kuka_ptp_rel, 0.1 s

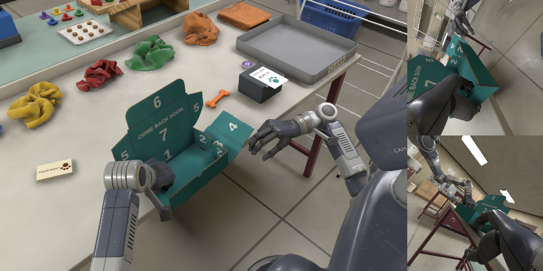R joints 76 22 -46 95 104 -96 -70, 410 -206 812, 26 70 -67, 26 62 75, 54, tips 15 13 124, 23 82 125, 6 82 125, -10 41 65, -21 39 59. L joints 47 75 -77 97 87 -66 -50, 512 110 824, 35 6 -93, -4 100 5, 5, tips 14 -37 123, 23 -57 124, 6 -57 123, -10 -43 54, -22 -42 51. Torso joints 410. Base. Camera 37 407 1555, 51 -51 -69, -71 -71 0

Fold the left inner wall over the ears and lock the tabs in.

R: PTP_REL {A1 -0.54, A2 -2.07, A3 0.57, A4 -3.00, A5 0.34, A6 1.83, A7 -4.29}
R: GRIP(64.5)
R: SET_thumb({thumb_x 0.0, thumb_y -1.9, thumb_z 0.0})
R: SET_index({index_x 0.0, index_y 2.4, index_z 0.0})
R: SET_middle({middle_x 0.0, middle_y 2.4, middle_z 0.0})
L: GRIP(0.0)
